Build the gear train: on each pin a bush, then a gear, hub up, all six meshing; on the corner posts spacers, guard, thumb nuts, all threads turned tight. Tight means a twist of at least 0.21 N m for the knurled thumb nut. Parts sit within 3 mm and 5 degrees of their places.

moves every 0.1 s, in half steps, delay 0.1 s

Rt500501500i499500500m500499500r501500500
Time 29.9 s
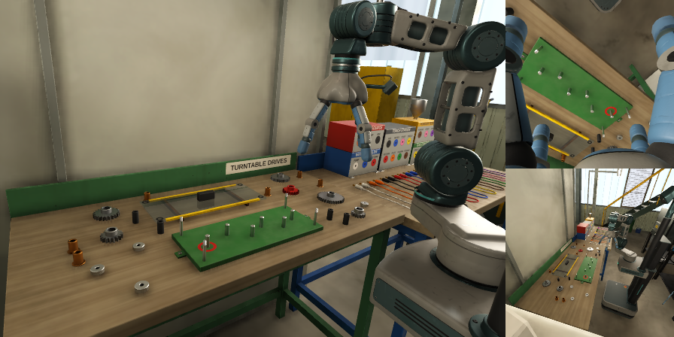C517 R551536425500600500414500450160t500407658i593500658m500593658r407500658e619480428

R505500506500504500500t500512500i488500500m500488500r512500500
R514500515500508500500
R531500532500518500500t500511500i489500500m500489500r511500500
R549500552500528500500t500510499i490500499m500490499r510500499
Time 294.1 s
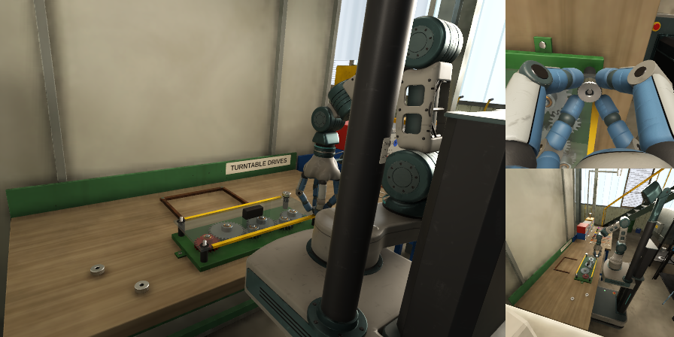C517 R554592461500600500490500400025t500478658i522500658m500522658r477500658e588481417

R500502500500548500500t500503498i496500498m500496498r504500498
R500502500500588500500t500509496i488500494m500487494r512500494
R500502500500612500500t500515493i480500489m500479489r520500489
R500502500500616500500t500516492i478500488m500477488r522500488e495504494
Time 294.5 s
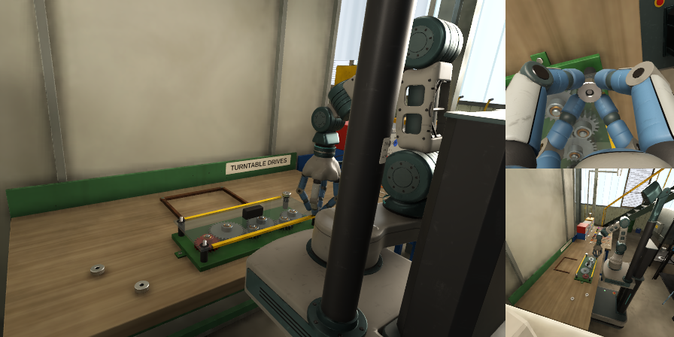C517 R554592461500600500450500413023t500479658i520500657m500521657r479500657e588481417

R500500500500616500500
R500500500500616500500
R500500500500616500500
R500500500500616500500
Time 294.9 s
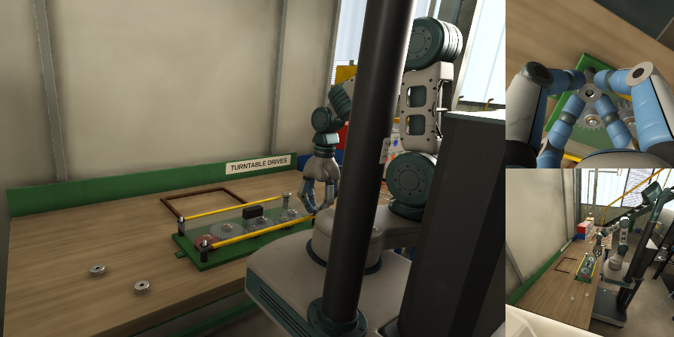C517 R554592461500600500402500478022t500480657i520500657m500521657r480500657e587482416

R500500500500616500500
R500500500500616500500
R500500500500616500500e495506489
R500500500500616500500
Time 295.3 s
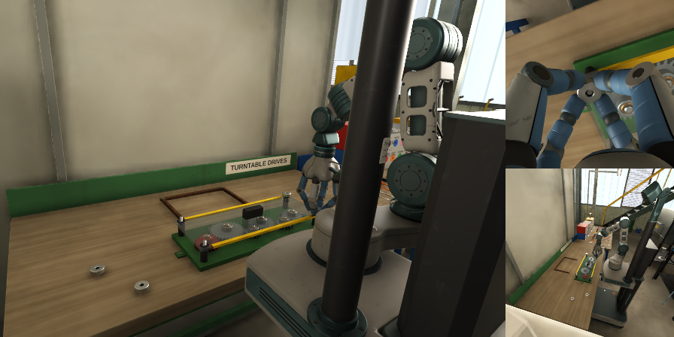C517 R554592461500600500418500557022t500480657i520500657m500521657r480500657e587482415

R500500500500616500500
R502500501500614500500
R502500501500616500500
R500500500500616500500
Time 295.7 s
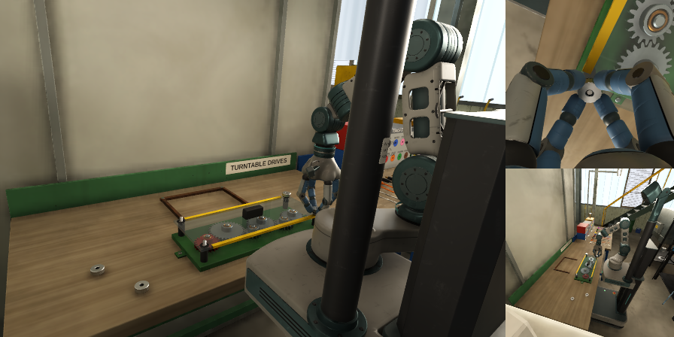C517 R554592461500600500485500599022t500480657i520500657m500521657r480500657e586483414

R500500500500616500500
R502500501500608500500
R502500501500572500500
hold
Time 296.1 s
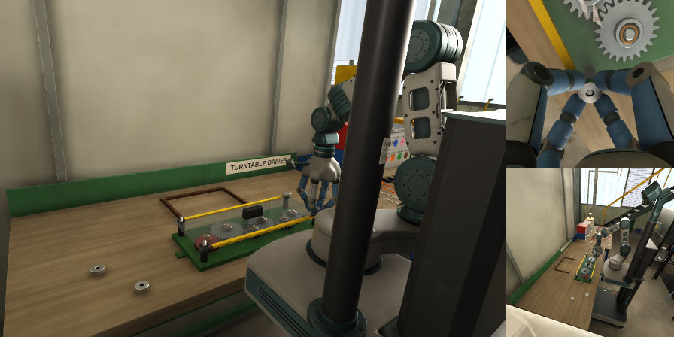C517 R554592461500600500558500581022t500480657i520500657m500521657r480500657e586483414

hold
hold
R500500500500548500500t500520489i470500481m500469480r530500481
R500500500500592500500t500522487i468500479m500467478r532500479
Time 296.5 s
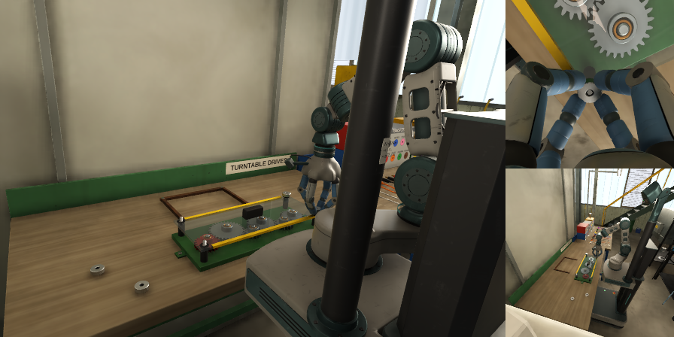C517 R554592461500600500565500576021t500480657i520500657m500521657r480500657e586483413

R500500500500614500500i467500478r533500478
R503500500500616500500t500521488m500467478
R504500501500618500500e503498500
R503500500500610500500m500465477
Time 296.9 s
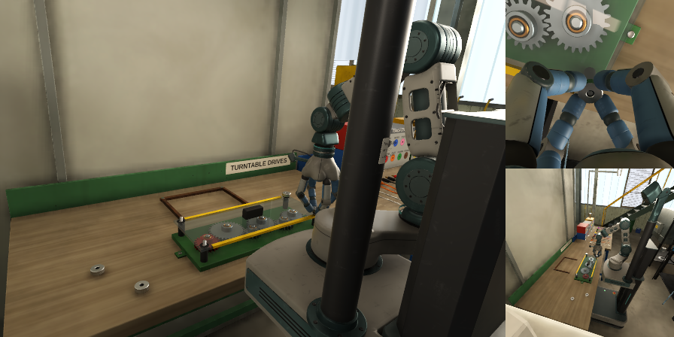C517 R554592461500600500600500509021t500481656i519500657m500521657r480500657e585484413

R503500500500574500500
R501500498
hold
hold
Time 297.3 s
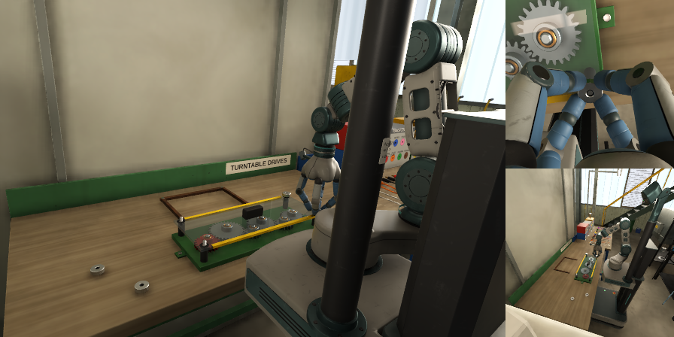C517 R554592461500600500595500468020t500481656i520500657m500520657r480500657e586483413

Rt500510495i482500491m500482491r518500491
R501500498500502500500t500499500i501500500m500499500r501500500
R501498498t500498500i502500500m500502500r498500500
R503496500t500496500i504500500m500504500r496500500
R500484500500502500500t500491500i509500500m500509500r491500500
R497468498500500500500t500489501i510500500m500509500r490500500
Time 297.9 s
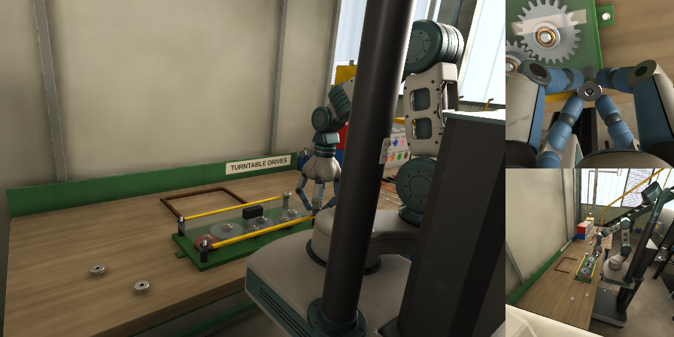C517 R554592461500600500595500468027t500477657i523500657m500523657r476500657e586483413

R477450484500486500500t500492501i507500500r493500500
R455444466500468500500t500495501i505500500m500505500r495500500
R437458454500442500500t500498500e515490496
R426478445498424499500e513492524
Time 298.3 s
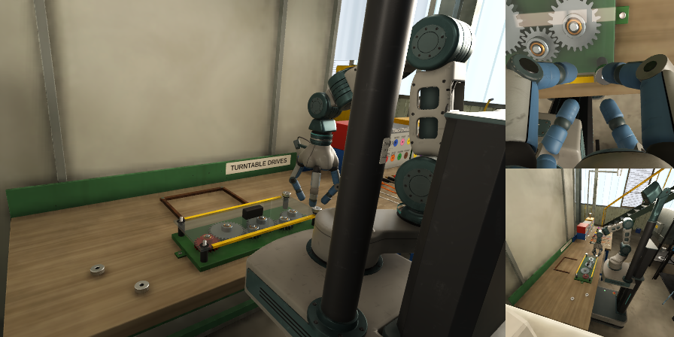C517 R548582457500600501598500482045t500468657i532500657m500532657r468500657e588482408

R417494441498424499500e502496543
R410498434498434499500e487498550
R406500429500438500500e470500557
R405500431499438502500e455500561
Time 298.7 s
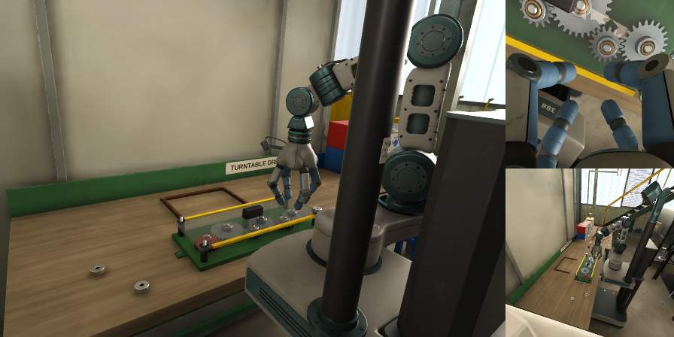C517 R531580444500600501594499533047t500467657i533500658m500533658r467500657e589481415

R405502431497438500500e441500563
R405500431497440500500e425500562
R405500431500440500500e413500551
R405500431500440500500e403500537
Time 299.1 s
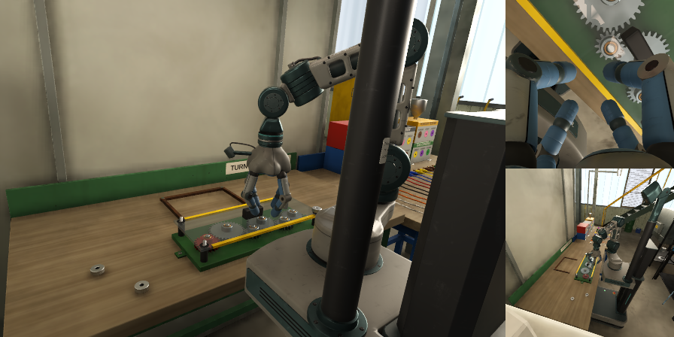C517 R511580429500600500571500570047t500467657i533500658m500533658r467500657e577481428

R406500429499438502500e397502518
R406500429499438502500e397504501
R406500429499438502500
R406500429499440502500
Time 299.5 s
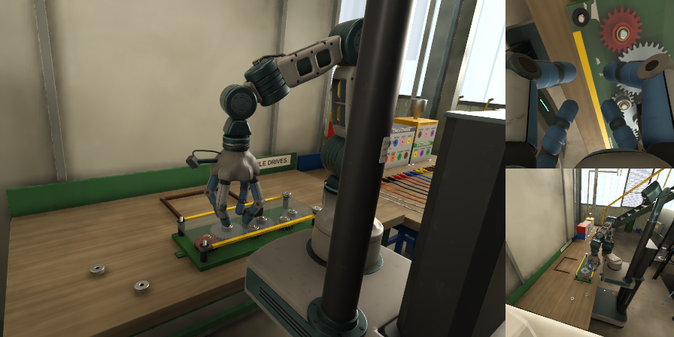C517 R492580415500600501534499594047t500467657i533500658m500533658r467500657e556481432

R405500431499440502500
R406500432500438500500
R407502430500432500500
R409506431499428502500
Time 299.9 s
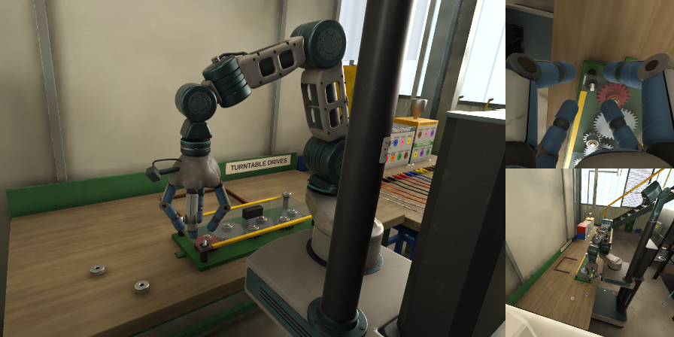C517 R472580400501600501490500599047t500467657i533500658m500533658r467500657e534484427

R414514437499426502500
R424526444499426502500
R437550454499436502500
R451568465499448502500
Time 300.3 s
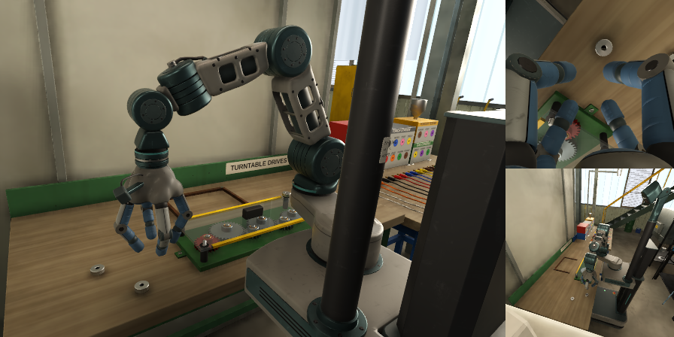C517 R455584387501600500441500581047t500467657i533500658m500533658r467500657e515489419

R472564480500464503500
R490546493500476503500
R500522500499488502500
hold
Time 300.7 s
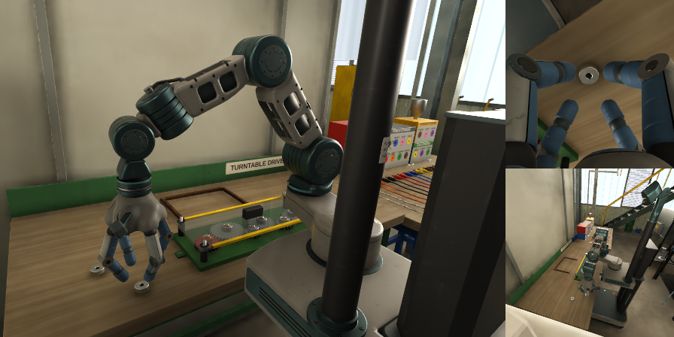C517 R450596383500600501423500564047t500467657i533500658m500533658r467500657e505494413

hold
R502500501
hold
R502506501t500505500i495500500m500495500r505500500
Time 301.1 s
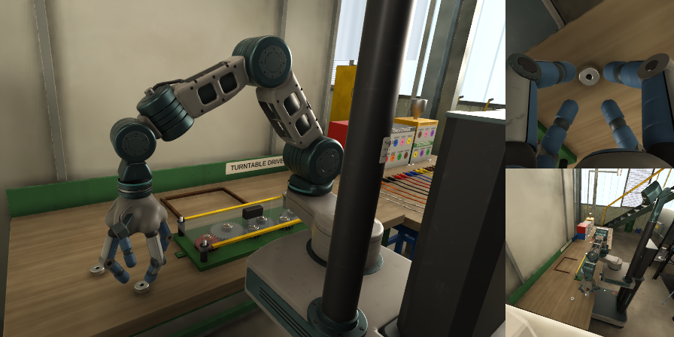C517 R450596383500600500423500564047t500467657i533500658m500533658r467500657e505494413

R502516501e503514500
R502528501i495500500m500495500r505500500e493516495
R500540503i498500499m500498499r502500499e489514495
R500542503t500506498i490500497m500491497r509500497
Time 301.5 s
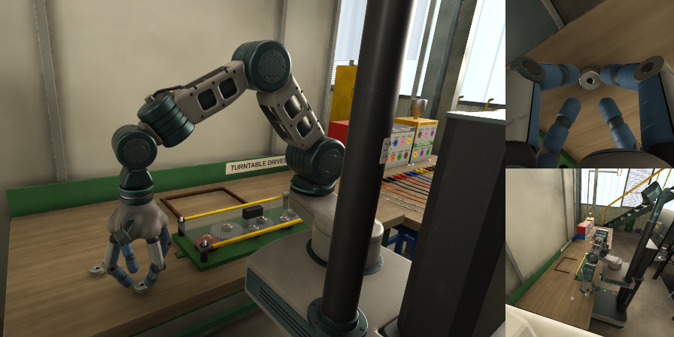C517 R450600384500600500423500564038t500471657i529500658m500528657r471500657e504496413

R502534501t500502500i496500499m500496499r504500499
R502520501t500507497i488500496m500488496r511500496
Rt500498501i503500501m500503501r497500501
R500502500t500498501i504500502m500504502r496500502
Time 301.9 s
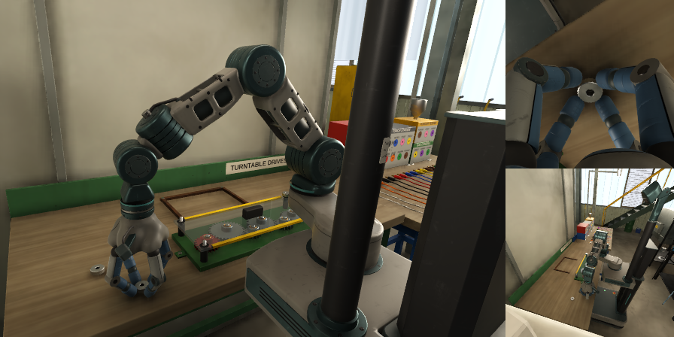C517 R450606384500600500423500564026t500476656i522500655m500521655r478500655e502499412

Rt500497502i506500503m500506503
Rt500502501i503500501
Rm500502501
Rt500504500
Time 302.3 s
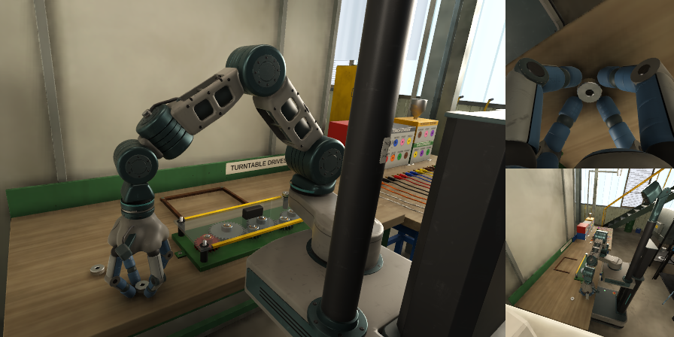C517 R451606384500600500423500564031t500475657i526500657m500525657r474500657e502499412

Rt500504500
Rt500504500
Rt500504500
Rt500505500
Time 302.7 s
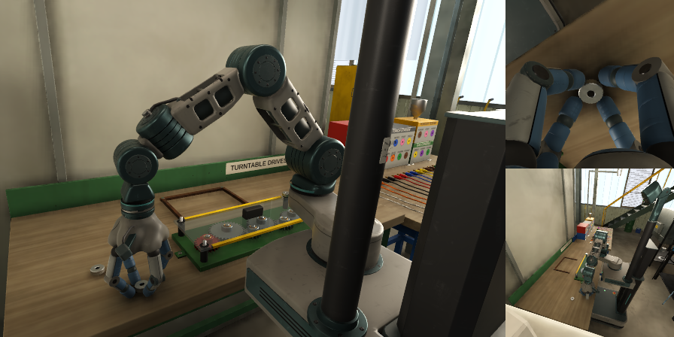C517 R451606384500600500423500564027t500480657i527500657m500526657r474500657e502499412

Rt500505500
Rt500502498i496500498m500495498r505500498
Rt500506496i487500495m500485494r514500495
Rt500511493i479500490m500477489r521500490
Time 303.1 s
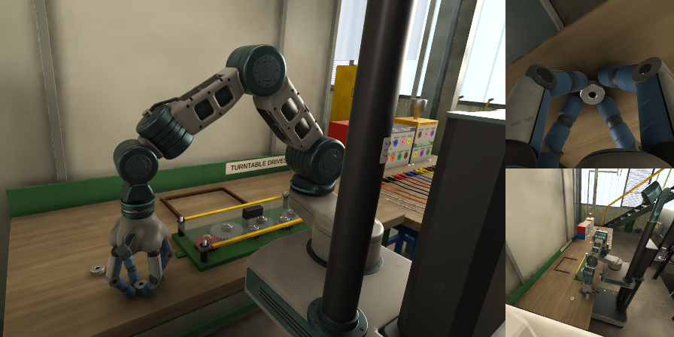C517 R451606384500600500423500564024t500483657i525500656m500526657r475500657e502499412

Rt500513493i481500491m500477489r519500491
Ri485500492r516500491
Rm500479489
hold
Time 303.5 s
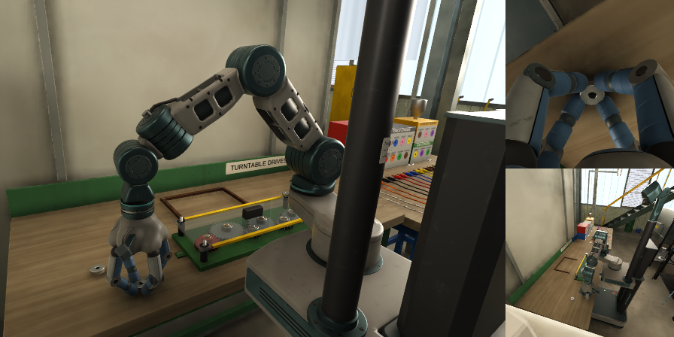C517 R450606384500600500423500564021t500484656i520500655m500524657r480500655e502499412

hold
R500488500
R500470500500494500500
R500450500499466502500
R500440500500434500500
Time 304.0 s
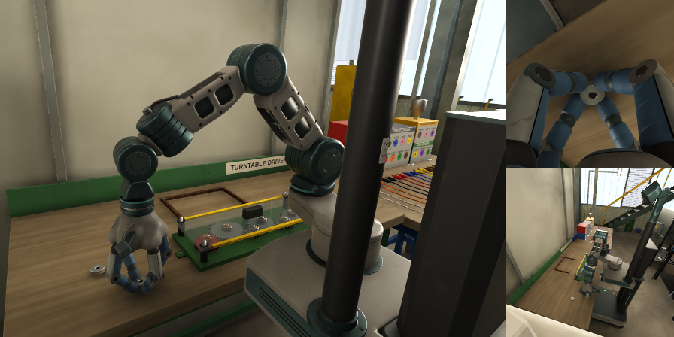C517 R450604384500600500422500563021t500484656i520500655m500524657r480500655e503498412

R500434500500410500500
R502432501500398500500
R512438511500394500500
R522446518503394500500
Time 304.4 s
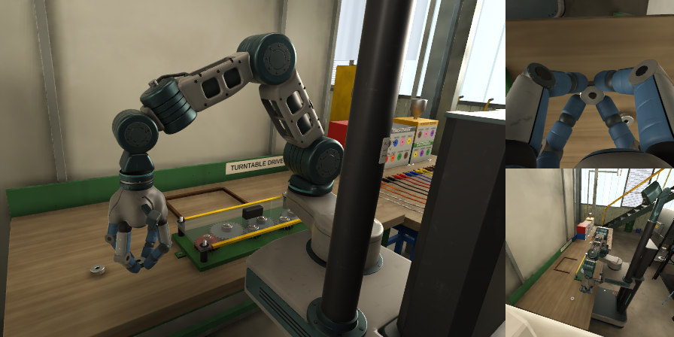C517 R451590384499600499400499510021t500484656i520500655m500524657r480500655e507492415

R527460524503394500500t500511495m500478489
R530474526501394498500
R536484533500394500500
R541490536500394500500
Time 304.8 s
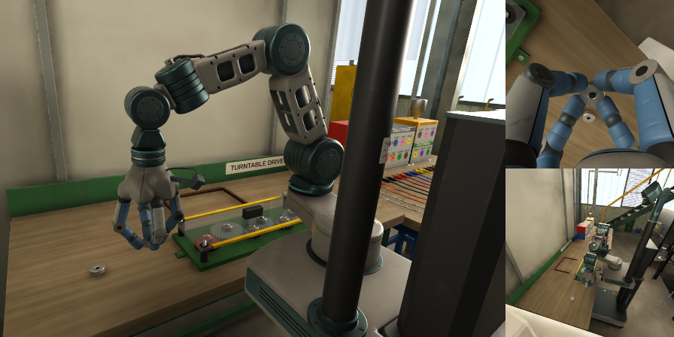C517 R456582388500600500421500438021t500484656i520500655m500524657r480500655e515488419

R546494539502394501500
R549498542503394500500
R553498547503394500500
R553500547501394498500
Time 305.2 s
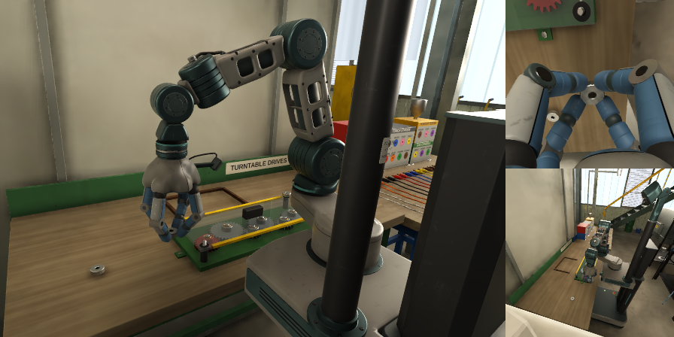C517 R465580396499600500485500401021t500484656i520500655m500524657r480500655e524484425

R551500546501398498500
R547500541501406498500
R535500530500430500500
R523500519500454500500
